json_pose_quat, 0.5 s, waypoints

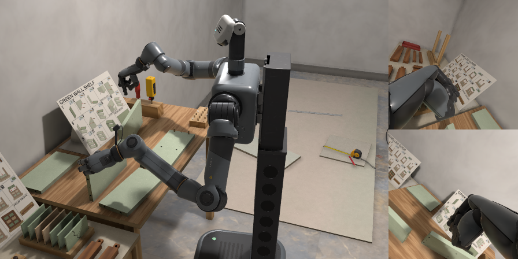R 537 -75 331, 11 5 -99, 99 2 12, 0, tips 24 44 81, 24 48 124, 6 44 75, -13 40 67. L 592 326 209, 85 -26 -46, -31 -95 -3, 0, tips 24 -44 81, 23 -47 123, 6 -44 75, -13 -40 67. Base. Camera -96 1562 1092, 17 -86 -48, -98 -19 -1
{"right": {"position": [0.537, -0.075, 0.331], "rotation": [0.023, 0.697, 0.714, 0.059], "gripper": 0.000, "thumb": [0.024, 0.044, 0.081], "index": [0.024, 0.048, 0.124], "middle": [0.006, 0.044, 0.075], "ring": [-0.013, 0.040, 0.067]}, "left": {"position": [0.592, 0.326, 0.209], "rotation": [0.069, 0.842, -0.142, 0.516], "gripper": 0.000, "thumb": [0.024, -0.044, 0.081], "index": [0.023, -0.047, 0.123], "middle": [0.006, -0.044, 0.075], "ring": [-0.013, -0.040, 0.067]}, "base": [0.000, 0.000, 0.000]}

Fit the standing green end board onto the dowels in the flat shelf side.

{"right": {"position": [0.560, -0.263, 0.406], "rotation": [0.002, 0.614, 0.789, -0.002], "index": [0.023, 0.047, 0.125], "middle": [0.006, 0.044, 0.076]}, "left": {"thumb": [0.023, -0.044, 0.081], "index": [0.023, -0.046, 0.124]}}
